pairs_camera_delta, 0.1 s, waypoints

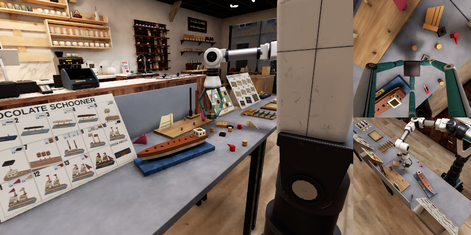R 182 -10 924, 3 95 31, 82 15 -56, 50, tips 0 -33 199, 27 16 199, -26 15 199. Base. Camera 386, -3 -95 -30

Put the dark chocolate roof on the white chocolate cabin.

position x=-61 y=+0 z=-94 rotation rx=-1.0 ry=-25.0 rz=-8.0 grip=-15 thumb thumb_x=+0 thumb_y=+10 thumb_z=-2 index index_x=-13 index_y=-10 index_z=-4 middle middle_x=+12 middle_y=-7 middle_z=-3 | base forward=+0 left=-1 turn_left=+0.0
